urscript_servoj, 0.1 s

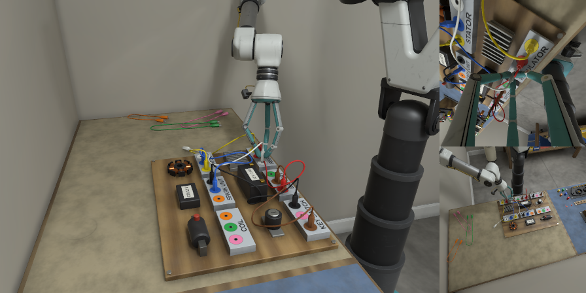R joints 53 97 -94 139 -120 38 70, 245 -251 44, 25 30 -92, -92 38 -12, 6, tips 0 -9 199, 7 5 199, -9 5 199. Torso joints 466. Base. Camera 785 384 474, -48 -76 -44, -85 53 0
servoj([0.9269, 1.6931, -1.6444, 2.4217, -2.1014, 0.6668, 1.2296])
rq_move(246)
set_thumb([0.000, -0.009, 0.199])
set_index([0.007, 0.005, 0.199])
set_middle([-0.009, 0.005, 0.199])
set_torso([0.466])
set_base([0.000, 0.000, 0.0000])

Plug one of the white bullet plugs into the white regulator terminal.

servoj([0.9249, 1.6844, -1.6481, 2.4166, -2.1081, 0.6652, 1.2350])
rq_move(230)
set_thumb([0.000, 0.009, 0.191])
set_index([-0.016, -0.009, 0.188])
set_middle([0.014, -0.008, 0.188])
